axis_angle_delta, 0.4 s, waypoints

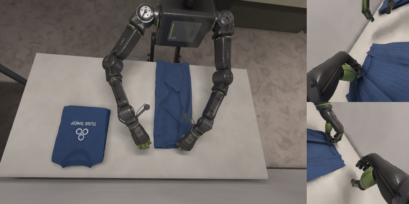R 680 -205 905, 18 12 -98, 81 55 21, 44, tips 15 18 124, 21 76 125, 4 76 125, -13 77 122, -27 79 109. L 702 10 843, 11 -9 -99, -77 62 -15, 0, tips 15 -37 125, 23 -51 126, 4 -52 126, -13 -47 121, -28 -49 109. Base. Camera 728 -237 1740, -31 9 -95, 0 100 10

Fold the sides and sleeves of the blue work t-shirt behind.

right position: 0.1 -0.1 0.0; rotation: -0.49 -0.02 -0.87 0.1; gripper: 4.4; thumb: 0.0 -0.1 0.0; index: 0.0 0.1 0.0; middle: 0.0 0.0 0.0; ring: 0.0 0.0 0.0; little: 0.0 0.0 0.0
left position: 0.0 -0.8 -1.7; rotation: 0.10 -0.33 -0.94 0.3; thumb: 0.1 -2.3 -0.9; index: -0.3 1.3 -0.6; middle: 0.0 0.7 -0.4; ring: 0.0 0.0 0.0; little: 0.0 0.0 0.0
base: 0.0 0.0 0.0
